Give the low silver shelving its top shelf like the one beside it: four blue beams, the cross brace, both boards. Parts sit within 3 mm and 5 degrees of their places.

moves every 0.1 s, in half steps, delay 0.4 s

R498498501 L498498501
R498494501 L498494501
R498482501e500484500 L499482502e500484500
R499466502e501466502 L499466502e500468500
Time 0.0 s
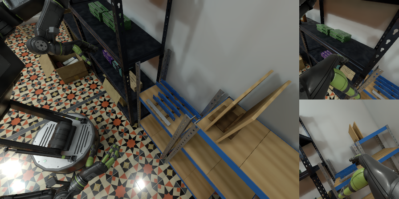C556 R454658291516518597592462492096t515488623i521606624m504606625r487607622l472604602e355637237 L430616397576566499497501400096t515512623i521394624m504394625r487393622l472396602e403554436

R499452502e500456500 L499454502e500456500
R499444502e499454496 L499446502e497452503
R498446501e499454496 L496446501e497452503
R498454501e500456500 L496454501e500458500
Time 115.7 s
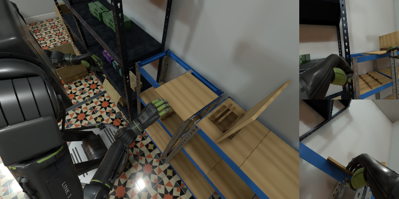C556 R520633333575534556527406522026t515526624i521567626m504568625r488568621l472569609e459614232 L436635392576559472436561453000t514458623i521449625m504451625r488449622l472447610e313597390

R508500506i500501500
R505498505
R500498500
R495496497
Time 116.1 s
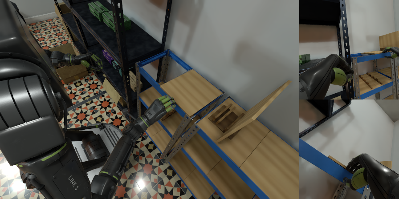C556 R527634339575535556527406522026t515526624i521567626m504568625r488568621l472569609e462618238 L436635392576559472436561453000t514458623i521449625m504451625r488449622l472447610e313597390

R491494492i500499500
R489490491
R489492491e501490487
R490492493
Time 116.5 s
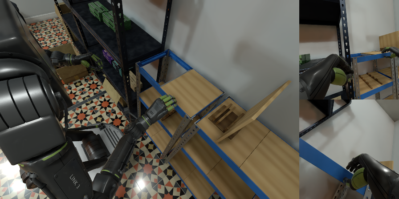C556 R528634339575535556527406522027t515526624i521568626m504568625r488568621l472569609e462618239 L436635392576559472436561453000t514458623i521449625m504451625r488449622l472447610e313597390

hold
R498498499
hold
hold
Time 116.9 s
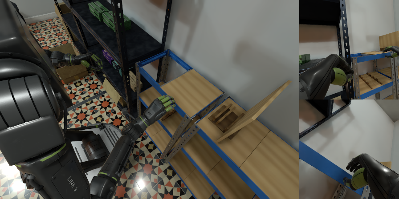C556 R526633338575535556527406522026t515526624i521567626m504568625r488568621l472569609e461616236 L436635392576559472436561453000t514458623i521449625m504451625r488449622l472447610e313597390

hold
R506476486
R511450466502500501500
R518430447507500502500
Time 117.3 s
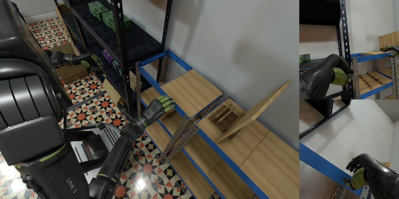C556 R525632337575535556527406522026t515526624i521567626m504568625r488568621l472569609e461616235 L436635392576559472436561453000t514458623i521449625m504451625r488449622l472447610e313597390

R524424439512502507500
R527442440527506513500
R528468446538508518500
R530484452543508521500e495490489
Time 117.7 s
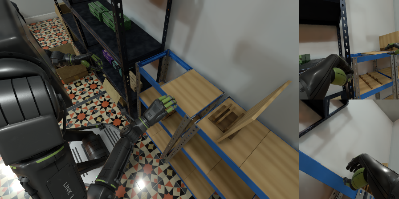C556 R526625332575535556528406520026t515526624i521567626m504568625r488568621l472569609e462612231 L436635393576559472436561453000t514458623i521449625m504451625r488449622l472447610e313597390

R529488454544510523500e494494493
R528488452544510523500
R528488452544510523500
R529488454544510523500
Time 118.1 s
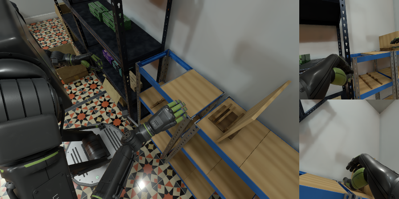C556 R532614319574530561539408498026t515526624i521567626m504568625r488568621l472569609e462603222 L436635392576559472436561453000t514458623i521449625m504451625r488449622l472447610e313597390

R527488455544510523500
R527488455544510523500
R528488452544510523500
R529488454543508521500
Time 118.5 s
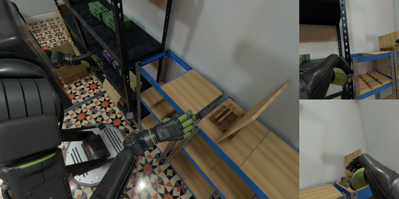C556 R538611308574521564553422466026t515526624i521567626m504568625r488568621l472569609e460601221 L436635392576559472436561453000t514458623i521449625m504451625r488449622l472447610e313597390

R527488455543508521500e492494494
R527488455544510523500
R529488456542510523500
R534486457542508523500
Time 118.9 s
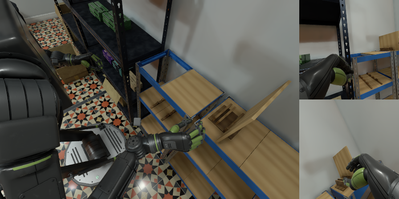C556 R544608298575512565560448439026t515526624i521567626m504568625r488568621l472569609e457602220 L436635392576559472436561453000t514458623i521449625m504451625r488449622l472447610e313597390

R541488461540508522500
R553492481527506513500
R563496501
R554498507501502502500
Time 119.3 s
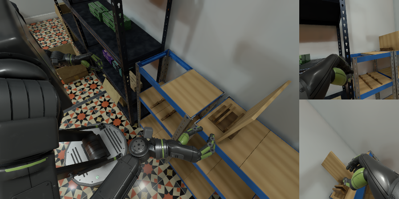C556 R550605288578503562562482424026t515526624i521567626m504568625r488568621l472569609e454600218 L436635392576559472436561453000t514458623i521449625m504451625r488449622l472447610e313597390

R535500507
R518500505
R507500502
hold
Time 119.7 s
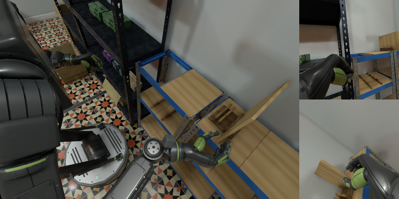C556 R562604284580499560560500420026t515526624i521567626m504568625r488568621l472569609e459600219 L436635392576559472436561453000t514458623i521449625m504451625r488449622l472447610e313597390

R501498502
hold
hold
hold
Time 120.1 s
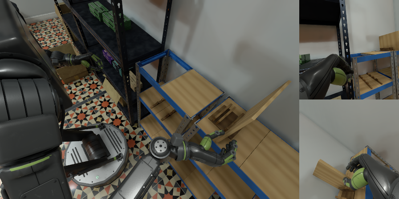C556 R566604284580500560560500420026t515526624i521567626m504568625r488568621l472569609e463601221 L436635392576559472436561453000t514458623i521449625m504451625r488449622l472447610e313597390

hold
hold
R499498502
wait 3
R513500511t500504499i500497499m500499500r500497500l500497500
R527500523t501518495i500490497m500496498
R541500534t500505499i500496499m500499500
R549500540t502517495i500491498m500495499
R553500541t500498501i500502501m500500501r500496500l500497500
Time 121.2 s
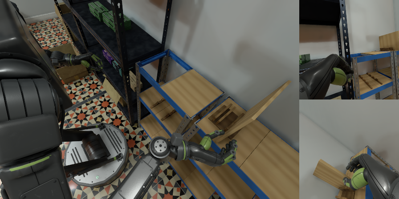C556 R565604284580500560560500420026t515526624i521567626m504568625r488568621l472569609e464601221 L436635392576559472436561453000t514458623i521449625m504451625r488449622l472447610e313597390

R551500541t500499501i500501500l500496500
R541500534t500500501i500498499m500499500r500495500l500496500
R530498525498500501500t500503499r500503500l500503500
R516498514t500505499i500497500r500498500l500498500
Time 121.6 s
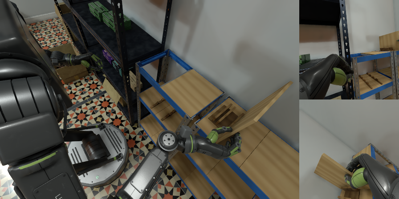C556 R574604291580500560560500420009t516538622i521560624m504565624r488565621l472566609e472604227 L436635392576559472436561453000t514458623i521449625m504451625r488449622l472447610e313597390

R509498508t500503499m500499500r500497500
Rt500500501i500499500
Rt500498501l500498500
R501500502
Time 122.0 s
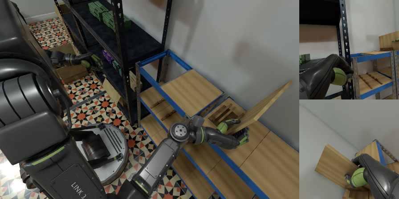C556 R583604298580500560560499420009t516538622i521560624m504563624r488561621l472563609e479607235 L436635392576559472436561453000t514458623i521449625m504451625r488449622l472447610e313597390

Rt500499500i500500501r500498500l500498500
Rt500502499i500499500
Rt501516494i499492498m500496499
R500496500t502517494i499491497r500497499
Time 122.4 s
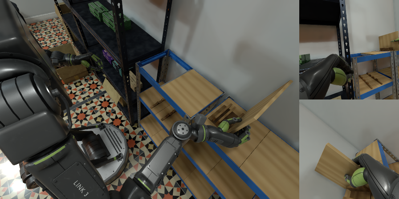C556 R584604299580501560560499420009t516537623i521559624m504562624r488559622l472561609e480608237 L436635392576559472436561453000t514458623i521449625m504451625r488449622l472447610e313597390

R500482500t502516494i499491497m500496499r500496499
R500466500t502516494i500488496m500496499r501495498l500499500
R499444502t502517493e519472486
R493430504497500497500t502519492i500487495l500499500
R473432514487500489500t503521491i499487495m500496499l500499500
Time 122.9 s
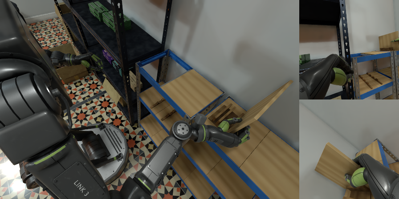C556 R584604299580501560560499420005t516539622i521559625m504560624r487558622l472559609e480608237 L436635392576559472436561453000t514458623i521449625m504451625r488449622l472447610e313597390

R452446528476498480500t503522491i499486495
R440466538468498474500t504524489i499485494m500495498
R426478548467498472500
R405486569465494471500t503518490i498476491m501488495r501493497l502497499
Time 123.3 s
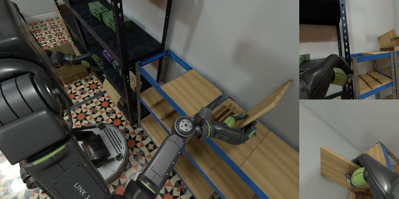C556 R584594299580501559559498420004t515539623i521558625m504558624r488557621l472558609e483602234 L436635392576559472436561453000t514458623i521449625m504451625r488449622l472447610e313597390

R381490594465492471500t502513493r501490496
R480486510498500499500i498465489r501488496 B500500500
R486488510499500498500t501510495m502480492l503495499
Rt502512493i500466489l503496499
